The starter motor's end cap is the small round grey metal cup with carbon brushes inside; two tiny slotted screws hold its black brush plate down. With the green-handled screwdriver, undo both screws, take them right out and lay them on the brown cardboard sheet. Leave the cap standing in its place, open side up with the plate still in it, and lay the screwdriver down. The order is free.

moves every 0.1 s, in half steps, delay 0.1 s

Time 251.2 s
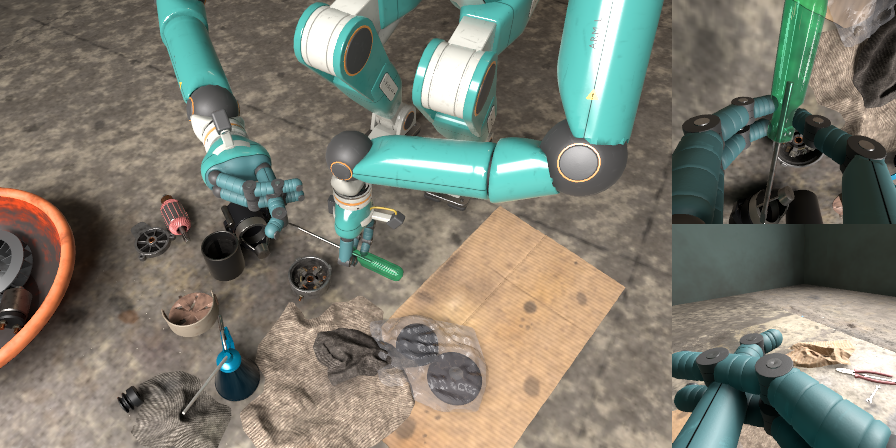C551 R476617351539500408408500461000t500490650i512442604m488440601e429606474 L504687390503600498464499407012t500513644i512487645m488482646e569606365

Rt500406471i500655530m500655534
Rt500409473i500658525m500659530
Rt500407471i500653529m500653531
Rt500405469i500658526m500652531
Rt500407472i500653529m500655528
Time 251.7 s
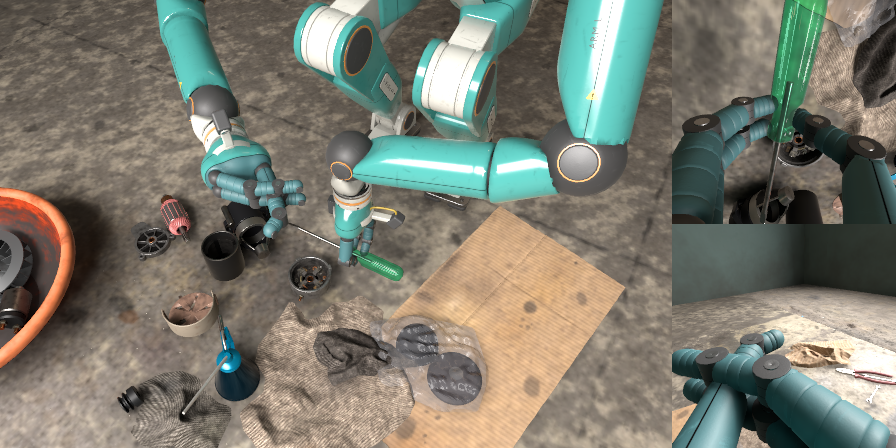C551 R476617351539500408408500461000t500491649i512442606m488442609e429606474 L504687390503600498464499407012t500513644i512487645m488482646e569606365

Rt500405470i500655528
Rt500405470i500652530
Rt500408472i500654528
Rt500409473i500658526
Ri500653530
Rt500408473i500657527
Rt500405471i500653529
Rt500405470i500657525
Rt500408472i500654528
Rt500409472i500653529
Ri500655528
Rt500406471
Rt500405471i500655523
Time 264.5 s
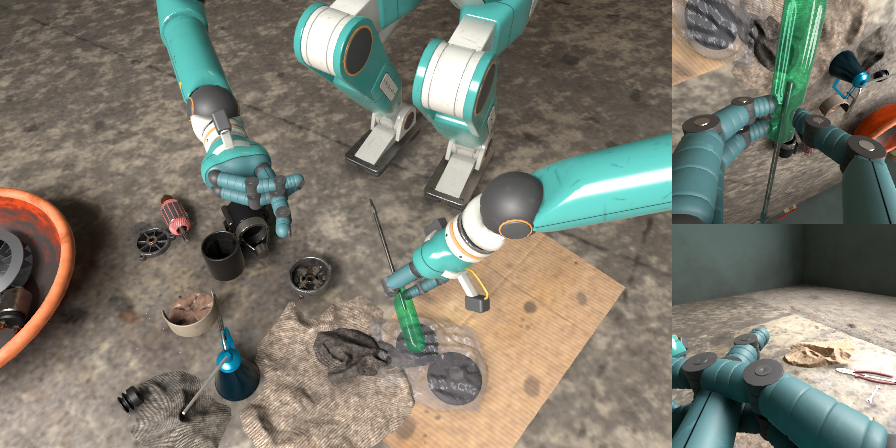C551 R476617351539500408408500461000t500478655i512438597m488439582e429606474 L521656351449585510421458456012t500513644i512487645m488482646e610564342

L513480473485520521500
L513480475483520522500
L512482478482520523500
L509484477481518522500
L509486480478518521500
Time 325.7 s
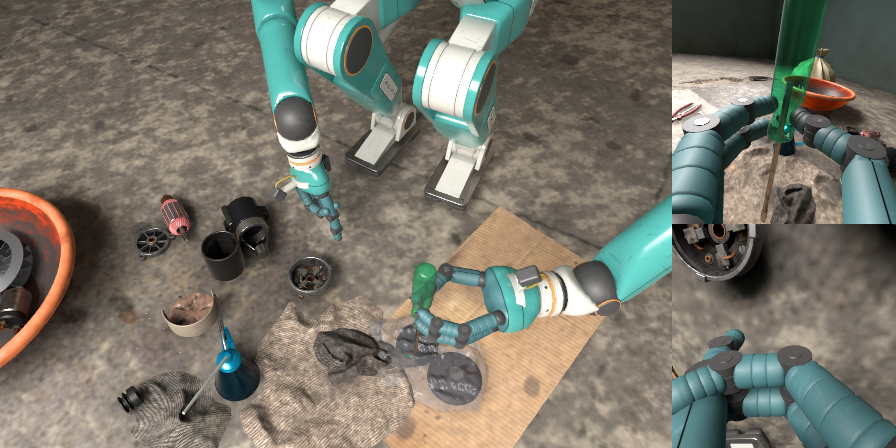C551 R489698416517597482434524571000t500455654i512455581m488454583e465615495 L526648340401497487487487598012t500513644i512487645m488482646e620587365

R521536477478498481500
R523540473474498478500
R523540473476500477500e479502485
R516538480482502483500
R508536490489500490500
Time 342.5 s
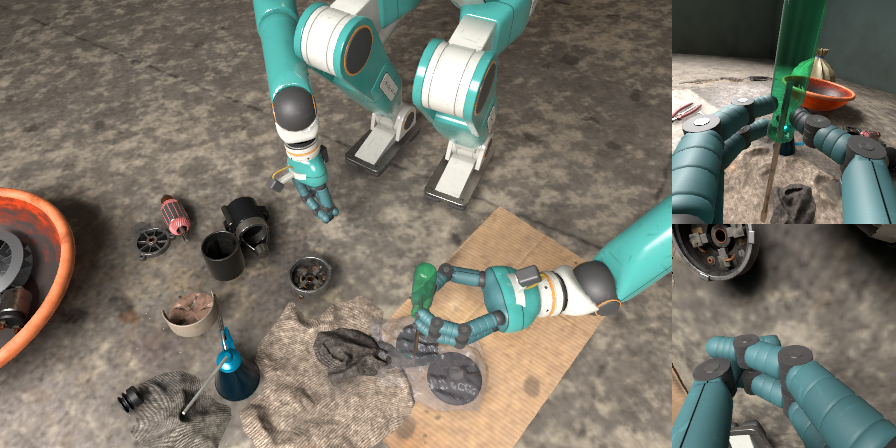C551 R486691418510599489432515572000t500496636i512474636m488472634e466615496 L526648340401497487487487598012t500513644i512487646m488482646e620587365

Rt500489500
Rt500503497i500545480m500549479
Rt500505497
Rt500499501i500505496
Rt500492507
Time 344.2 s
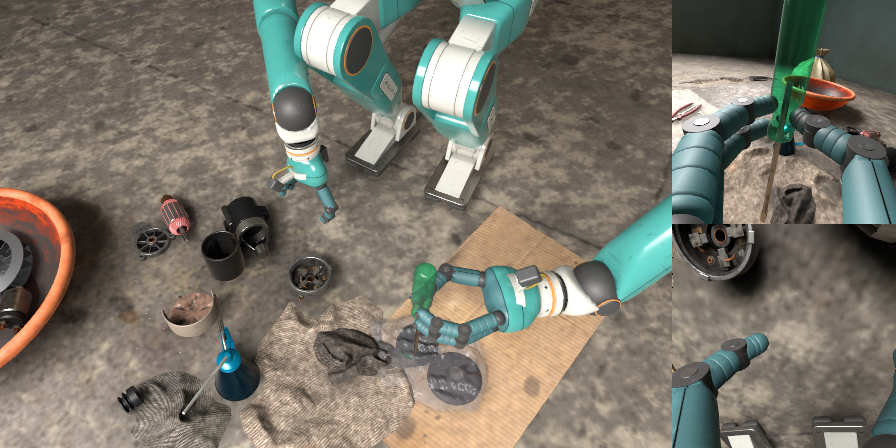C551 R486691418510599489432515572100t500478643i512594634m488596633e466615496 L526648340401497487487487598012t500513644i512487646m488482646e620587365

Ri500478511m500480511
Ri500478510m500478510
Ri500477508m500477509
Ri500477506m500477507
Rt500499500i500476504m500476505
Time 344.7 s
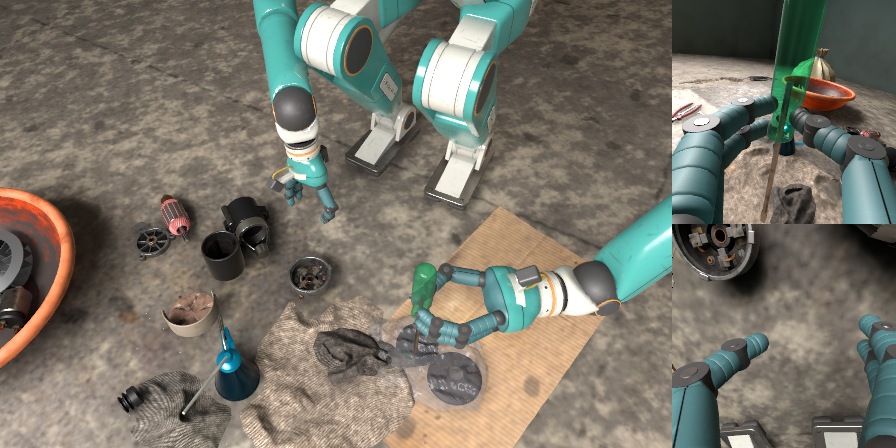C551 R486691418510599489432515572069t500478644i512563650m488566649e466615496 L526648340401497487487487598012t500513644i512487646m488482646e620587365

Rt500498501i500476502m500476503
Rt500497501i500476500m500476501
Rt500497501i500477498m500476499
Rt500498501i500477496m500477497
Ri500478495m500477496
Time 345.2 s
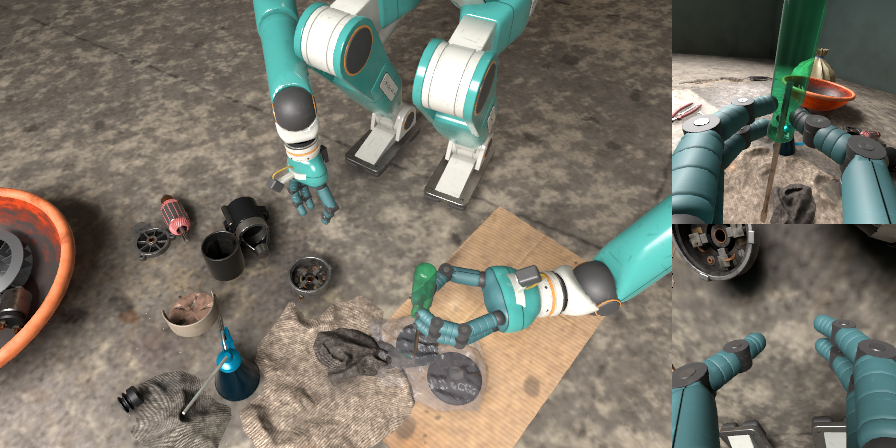C551 R486691418510599489432515572036t500475645i512527651m488529652e466615496 L526648340401497487487487598012t500513644i512487646m488482646e620587365

Ri500478493m500478494
Ri500479491m500479492
Ri500480490m500479490
Ri500481488m500481489
Ri500485489m500486490
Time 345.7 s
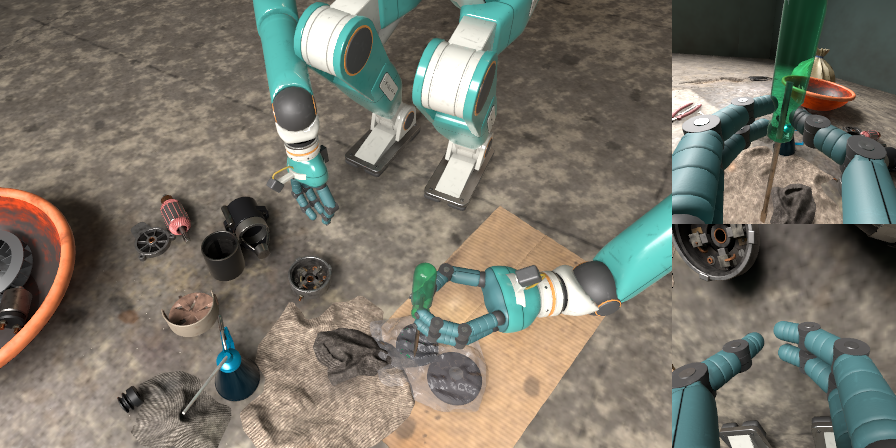C551 R486691418510599489432515572004t500474645i512494639m488496642e466615496 L526648340401497487487487598012t500513644i512487646m488482646e620587365

Rt500492500i500490490m500491491
Rt500473500i500494492m500494492
Rt500479502i500496493m500495493
Rt500488502i500497493m500496493
Rt500494502i500498493m500497493
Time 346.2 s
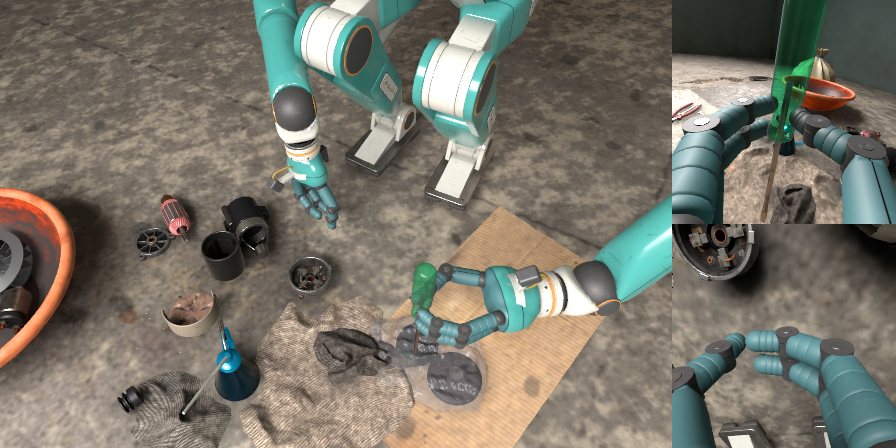C551 R486691418510599489432515572011t500453647i512480625m488482628e466615496 L526648340401497487487487598012t500513644i512487646m488482646e620587365

Rt500494501i500498493m500498493
Rt500491500i500499493m500498493
Rt500490500i500499493m500498493
Rt500489500i500499493m500499493
Rt500489499i500500493m500499493
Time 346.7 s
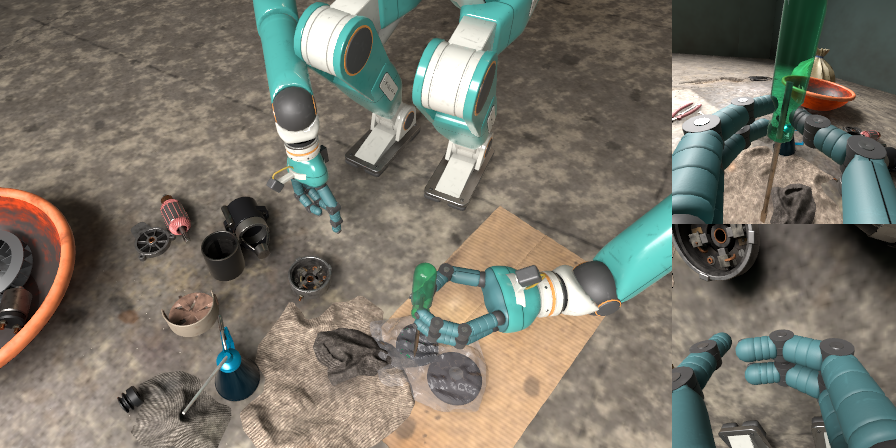C551 R486691418510599489432515572020t500441648i512477613m488478617e466615496 L526648340401497487487487598012t500513644i512487646m488482646e620587365

Rt500488498i500500493m500499493
Rt500489497i500500493m500500493
Rt500493498i500500493m500500493
Ri500501493m500500493
Ri500501494m500501493
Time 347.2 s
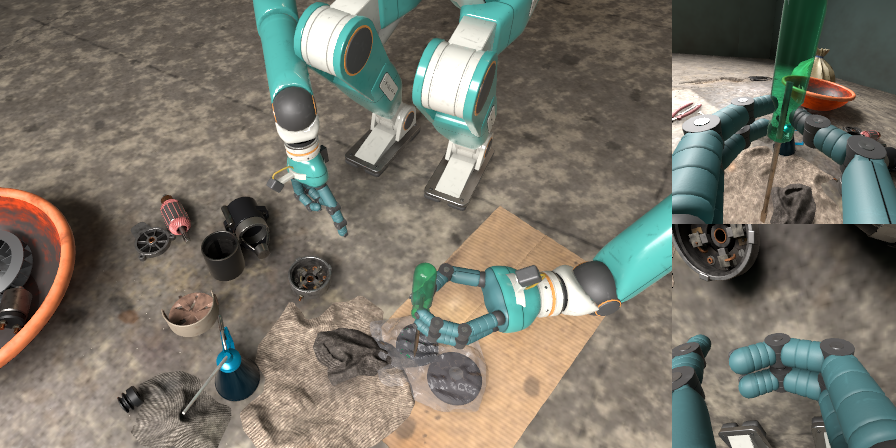C551 R486691418510599489432515572036t500425645i512478601m488477604e466615496 L526648340401497487487487598012t500513644i512487646m488482646e620587365

Rm500501493
hold
hold
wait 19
Ri500501504m500501504
Ri500511526m500511526
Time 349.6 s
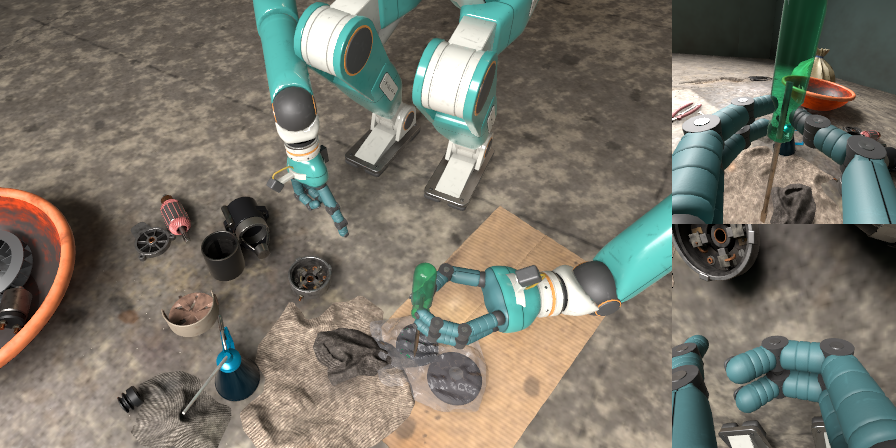C551 R486691418510599489432515572037t500425645i512478597m488478597e466615496 L526648340401497487487487598012t500513644i512487646m488482646e620587365

Ri500537547m500537547
Ri500580545m500579545
Ri500577525m500576525
Rm500552504
Ri500526495m500526495
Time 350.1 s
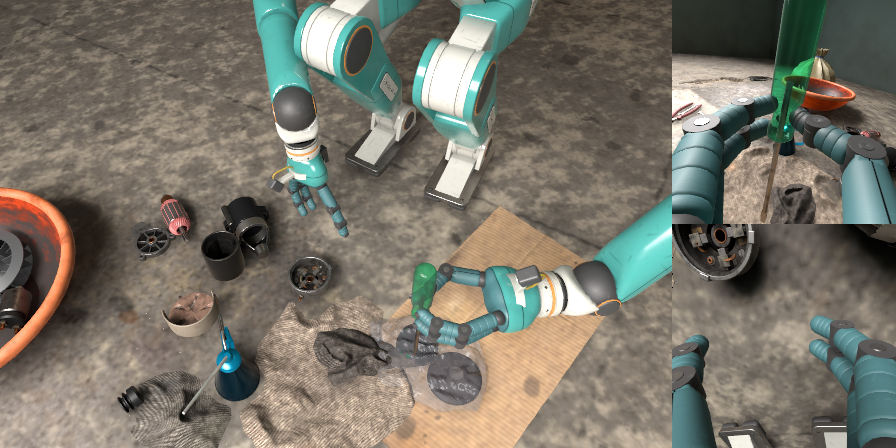C551 R486691418510599489432515572111t500425646i512554652m488553652e466615496 L526648340401497487487487598012t500513644i512487646m488482646e620587365

Ri500515496m500516496
hold
R497496499497500502500t500508500i500496498m500495498 L498500501
R493488500492496503500t500513500i500490499m500489499 L495500503
R488476500486492504500t500513500i500490499m500490499 L493500504
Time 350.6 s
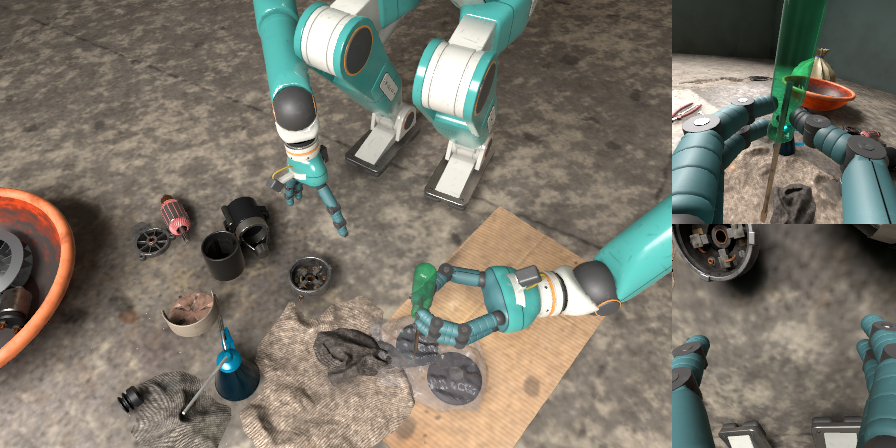C551 R485690418509599486431516571115t500433646i512565647m488564647e466615497 L525648340401497487487487598012t500513644i512487646m488482646e620587365

R479462501478488507500t500510500i500489500m500489500 L492502505500502500500
R475454502472484508500t500506500i500488500m500488500 L489502505
R474452500469484508500t500505500i500488500m500488500e463474554 L484502508500502500500
R476454499469484508500t500505500i500489500m500489500e463472550 L481502512500504500500
R478456495470484509500t500506500i500488500m500489500e468472544 L478502514
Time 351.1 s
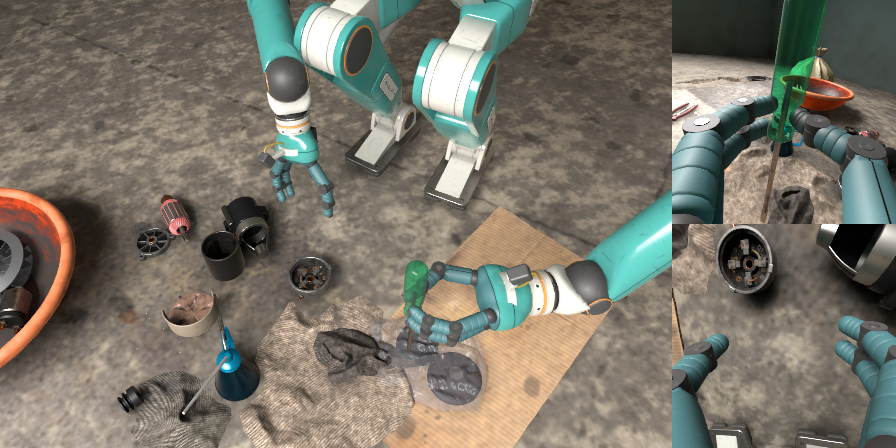C551 R479679417506594466422526557089t500444646i512550647m488550647e458609510 L522648342401497488489487599012t500513644i512487646m488482646e618589365

R481458493470484509500t500508500i500495500m500495500e471472540 L476504515500504500500e485504491
R484462489469484508500t500509500i500495500m500495500e472474534 L473506517e480504487
R486466485469484508500t500509500e475476528 L470504516500504500500
R488466481468484509500t500499500i500497500m500497500e479478523 L467504519500506500500
R491468478469484510500t500509499i500489499m500489499e480482517 L465506520
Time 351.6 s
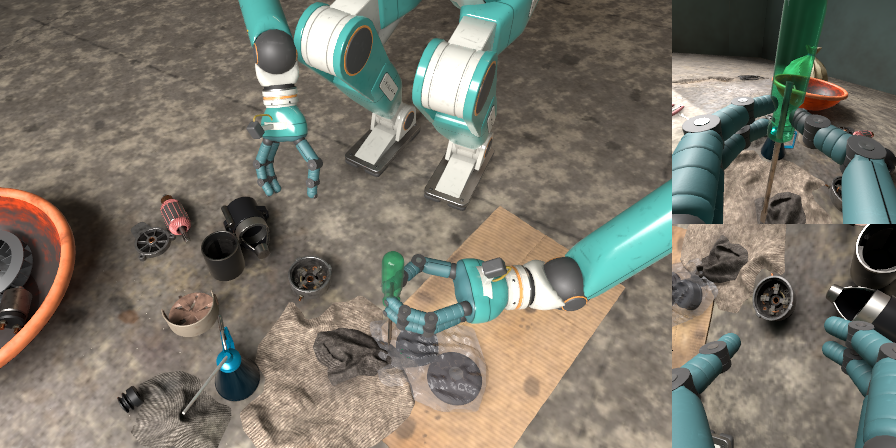C551 R475668414506581442412532536068t500456646i512541647m488541647e450602518 L515650346400496492493487599012t500513644i512487646m488482646e613591363

R492470477470484509500t500503499i500499500m500499500e483486511 L465506520500504500500
R496474474469484508500t500503499i500502500m500502500 L466506521500506500500
R495476473468484509500 L465504520499506498500
R495476470468484509500 L463504521499506498500e475508490
R497474469470484509500 L463506521500506500500e471508488
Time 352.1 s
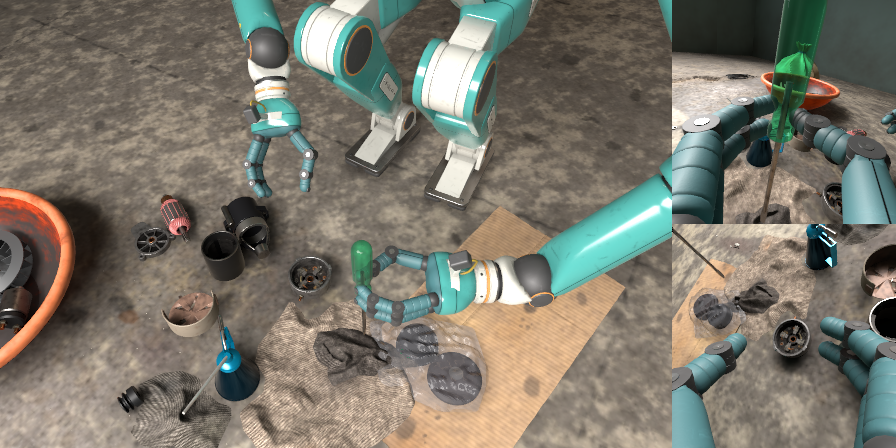C551 R473659406510561422406532512064t500459645i512539647m488539647e447599520 L505651352400497497497488599012t500513644i512487646m488482646e607594362

R497476469470484509500 L465506520e472510494
R497476469469484508500 L464506522500504500500e476512499
R497476469469484508500 L463506521502506499500e475514502
R499476468470484509500 L465506520502506499500e476514503
R499476468470484509500 L467504519500504500500e474510500
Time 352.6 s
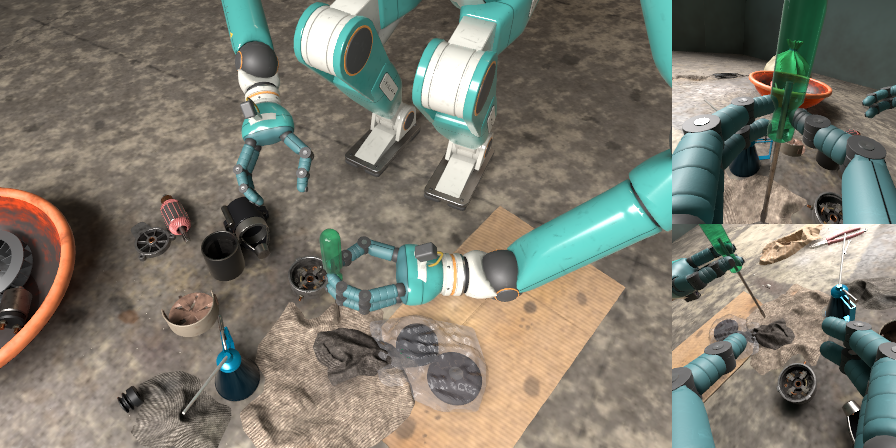C551 R473651397520536409403523487064t500459645i512540647m488539647e445601517 L494653358400497502503487599012t500513644i512487646m488482646e600598362

R497476469469484508500 L470504519500504500500e471506492
R497476469469484508500 L470504516500504500500e472504489
R497476466469484510500 L475504513499504498500
R499476461470484509500 L477502512499504498500
R502476454472484508500 L480502513500504500500
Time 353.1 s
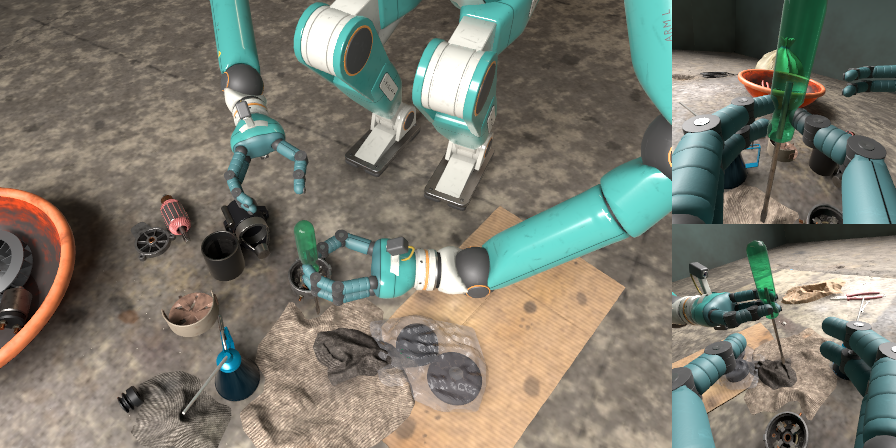C551 R473645388531513406405510470064t500459645i512540647m488539647e443605508 L487654362400497505506488599012t500513644i512487646m488482646e593599361

R508480445475486506500 L481502512
R516488440483492503500 L486502509
R521494444492496503500 L492502505
R515498460 L492502503500502500500
R508500479 L494500502
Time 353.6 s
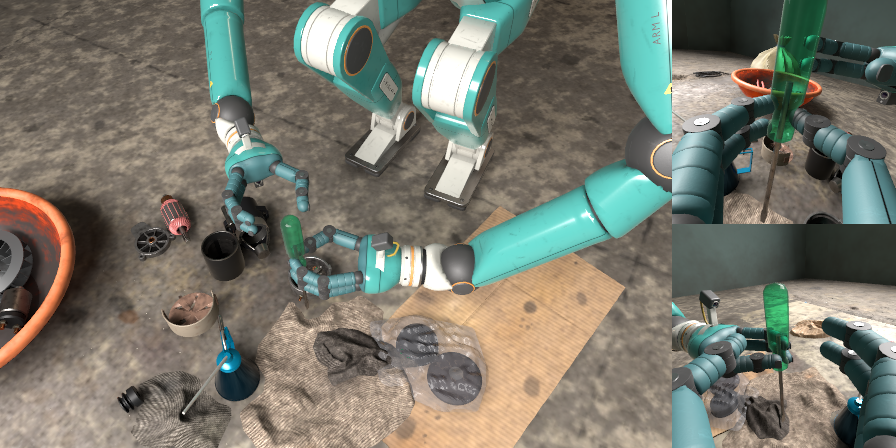C551 R476641373539500408408500461064t500459645i512540647m488539647e443610494 L483655365400497507508487599012t500513644i512487646m488482646e590601361

R505500492 L497500502
hold
hold
hold
R504500491
R509498477
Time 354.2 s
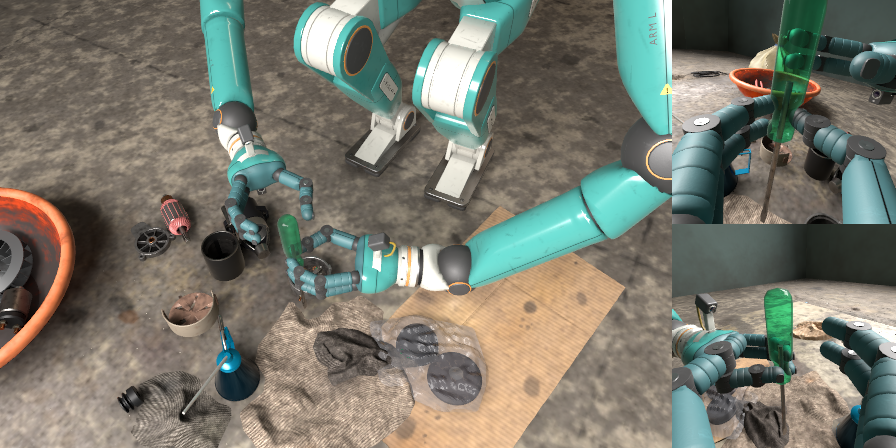C551 R477641372539500408408500461064t500459645i512540647m488539647e443611493 L483655365400497508508487599012t500513644i512487646m488482646e590601361

R517496463
R521494451499500498500
R523494447
R523496447
R519496452
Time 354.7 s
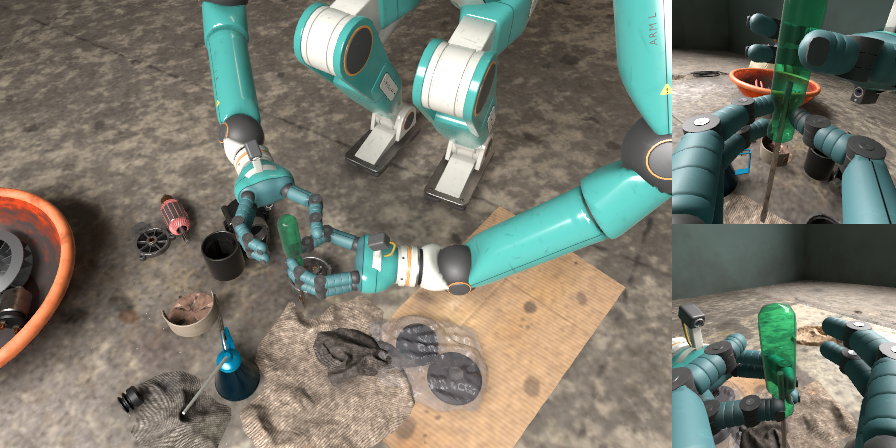C551 R483640361539499408408501461064t500459645i512540647m488539647e446614481 L483655365400497508508487599012t500513644i512487646m488482646e590601361

R515496460
R512498466
R511500469
R507500474
R506498480
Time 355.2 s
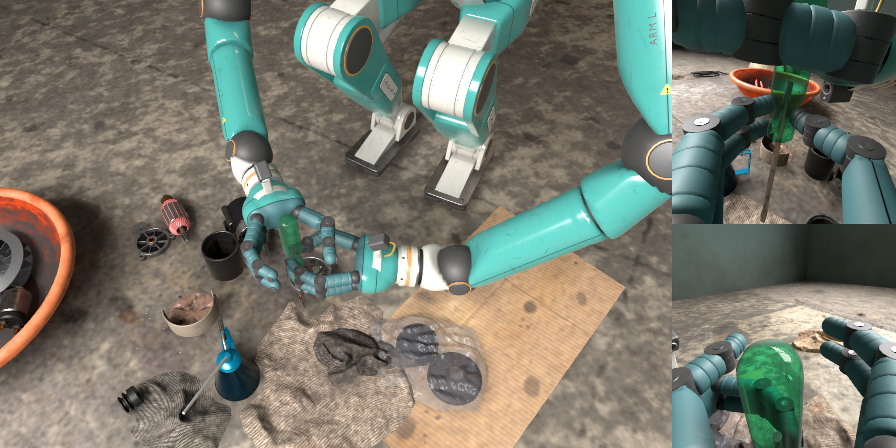C551 R486639350540499408408501460064t500459645i512540647m488539647e448615472 L483655365400497508508487599012t500513644i512487646m488482646e590601361

R502500489
hold
R500500500
hold
Ri500491500m500492500
R500500500499500498500i500487502m500487502
Ri500479496m500479496
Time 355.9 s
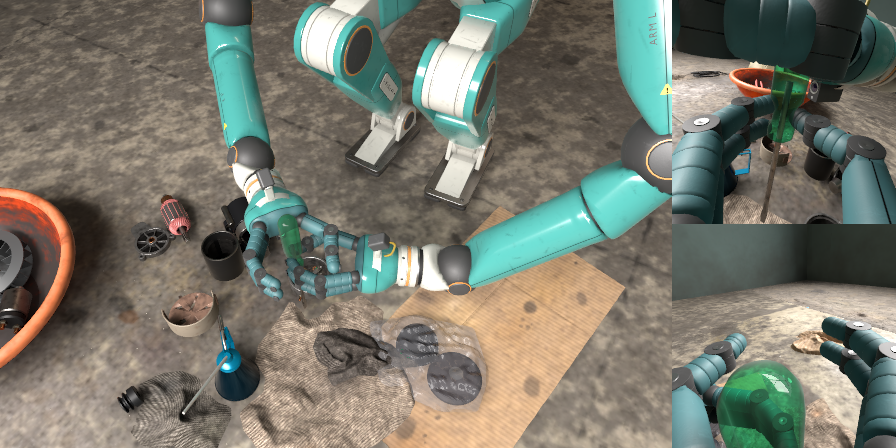C551 R487639348539499408408501461060t500459645i512536647m488536647e449615471 L483655365400497508508487599012t500513644i512487646m488482646e590601361

Ri500479495m500479495
Ri500479493m500479493
Ri500480492m500481492
Ri500481490m500481490
Ri500482489m500482489
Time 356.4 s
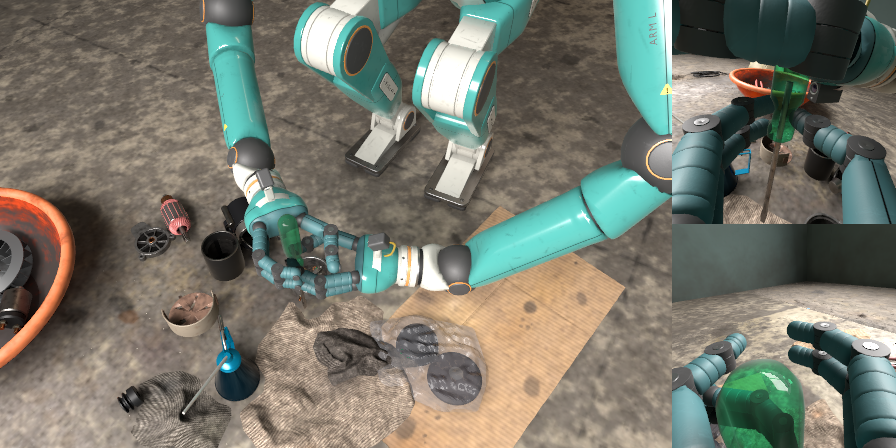C551 R487639348539499408408501461026t500459645i512501637m488502637e449615471 L483655365400497508508487599012t500513644i512487646m488482646e590601361

Ri500484488m500484488
Ri500485487m500485487
Ri500487486m500487486
Ri500491488m500491488
Ri500495490m500495490
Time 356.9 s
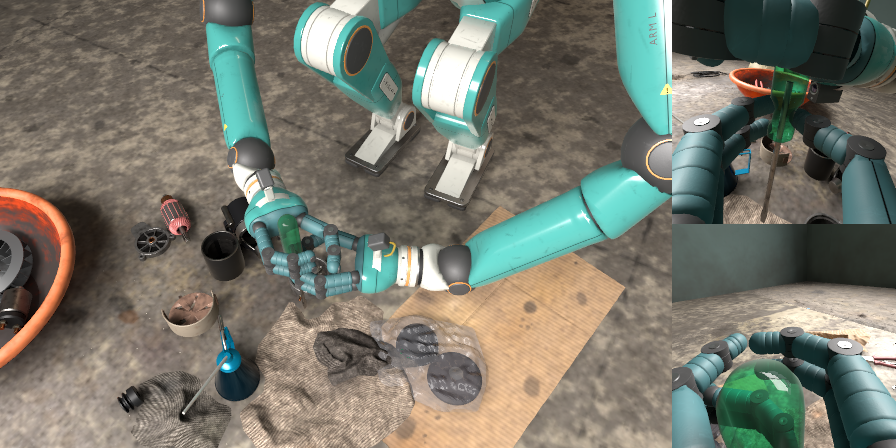C551 R487639348539499408408501461005t500459645i512481619m488481619e449615471 L483655365400497508508487599012t500513644i512487646m488482646e590601361

Ri500498492m500497492
Ri500499492m500499492
Ri500500493m500499493
Ri500500493m500500493
Ri500500493m500500493
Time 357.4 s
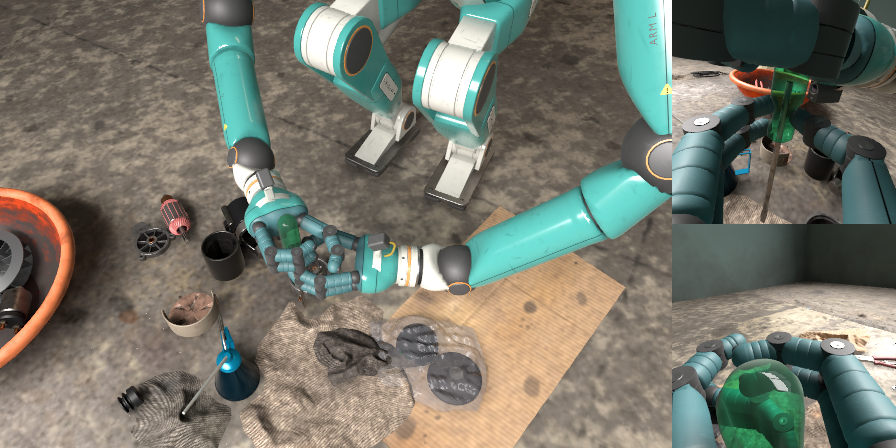C551 R487639348539498408408501461002t500458645i512478605m488477605e449615471 L483655365400497508508487599012t500513644i512487646m488482646e590601361

Ri500501493m500501493
Rt500498502
Rt500505505i500499508m500499508
Rt500528505i500503532m500503532
Rt500551499i500519549m500519549
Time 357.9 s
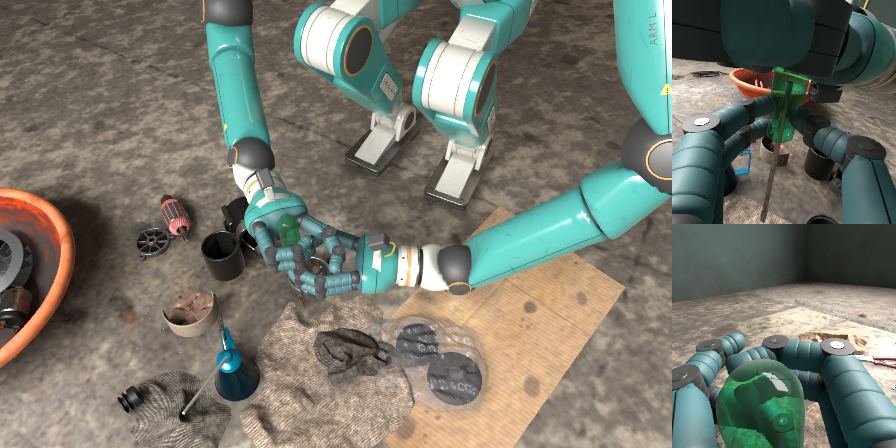C551 R487639348539498408408501461000t500466650i512477612m488477612e449615471 L483655365400497508508487599012t500513644i512487646m488482646e590601361

Rt500565486i500531543m500531543
Rt500558478i500527524m500527523
Rt500548475i500518510m500518510
Rt500528484i500502501m500502501
Rt500517489i500468483m500468483
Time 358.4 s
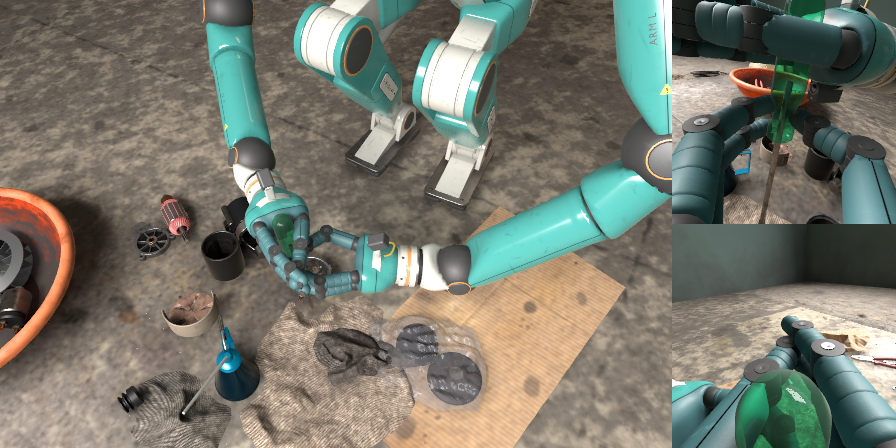C551 R487639348539498408408501461000t500516646i512509655m488508655e449615471 L482655365400497508508487599011t500513644i512487646m488482646e590601361

Rt500511489i500440427m500440426
Rt500500490i500464379m500465378
Rt500495489i500499380m500506377
Rt500496490i500524406m500529405
Rt500496495i500532439m500535438
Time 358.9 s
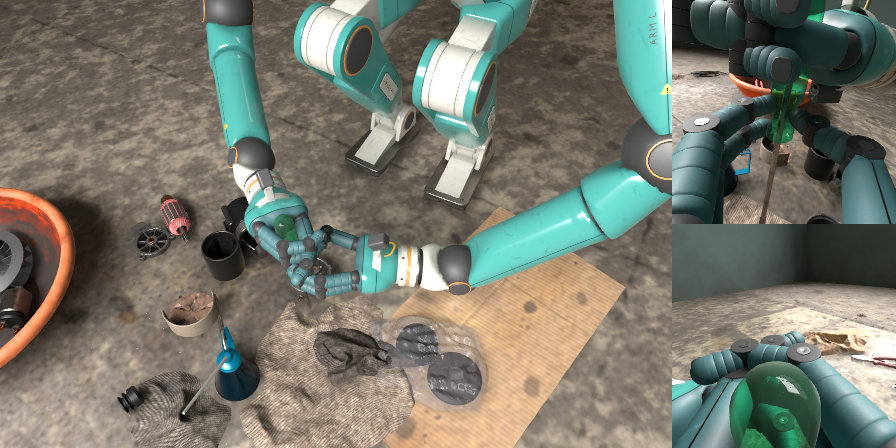C551 R487639348539499408408501461000t500507640i512461571m488462569e449615471 L483655365400497508508487599011t500513644i512487646m488482646e590601361

Rt500497497i500534455m500535454
Rt500498496i500537455m500538455
Ri500541456m500542456
Rt500497497i500544457m500546456
Ri500547460m500549459
Rt500496499m500550460
Rt500495500m500550461
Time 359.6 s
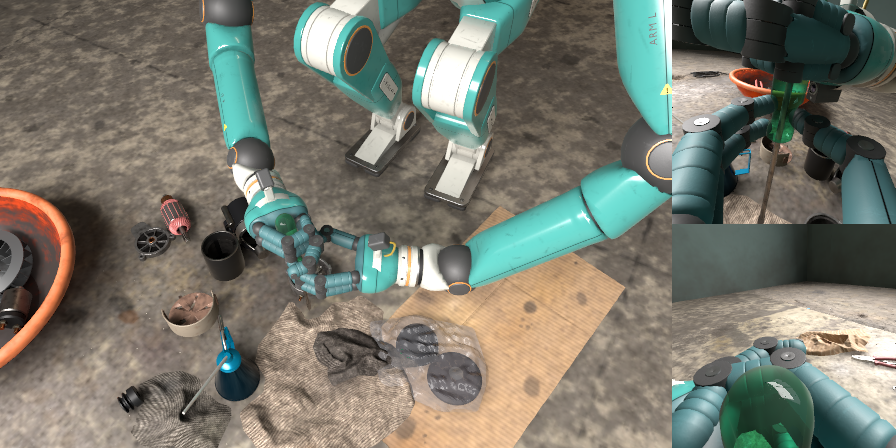C551 R487639348540498408408501460000t500508627i512467564m488467563e449615471 L483655365400497508508488599011t500513644i512487646m488482646e590601361

Rt500494500
Ri500547461 L500504500
Rt500493502 L500510500
L500514500
Rt500495502 L500514500
Rt500494503 L500508500
Rt500496502i500548462
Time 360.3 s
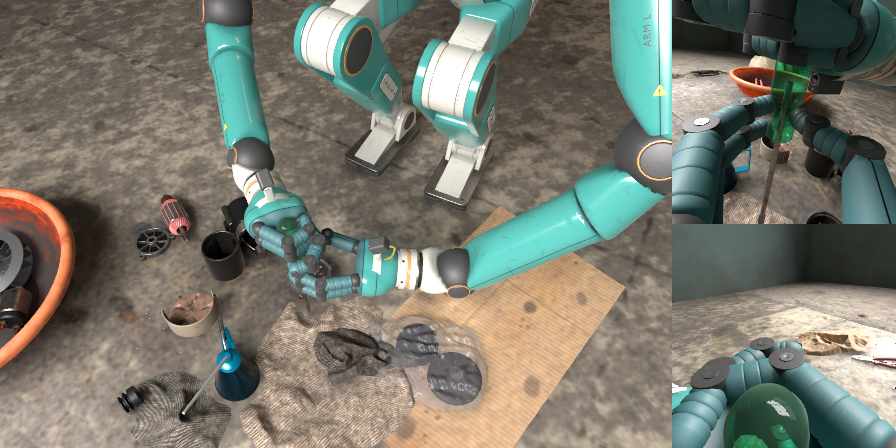C551 R487639348540498408408501460000t500505627i512467563m488467562e449615471 L483658365400497508508488599011t500513644i512487646m488482646e588602362

Rt500494503
Rt500496502
Rt500494502
Rt500495501i500548463 L499496498
Rt500497501 L499490498
L499486498
L502486499
